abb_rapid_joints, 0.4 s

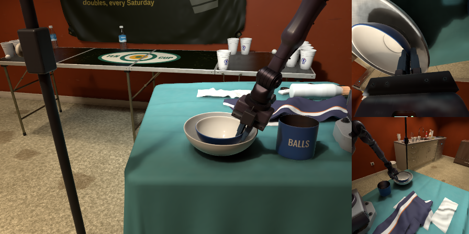R joints -30 46 -6 109 -33 14 -17, 402 146 70, 29 -8 -95, -92 26 -30, 6. Camera 398 876 458, 24 -87 -42, -97 -26 -3
MoveAbsJ [-30.0,46.0,-6.3,109.4,-32.6,13.6,-16.9], vmax, fine, tool0;
g_MoveTo 6.3;

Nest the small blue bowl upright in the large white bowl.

MoveAbsJ [-30.9,46.4,-7.4,109.6,-32.8,12.6,-16.1], vmax, fine, tool0;
g_MoveTo 0.1;
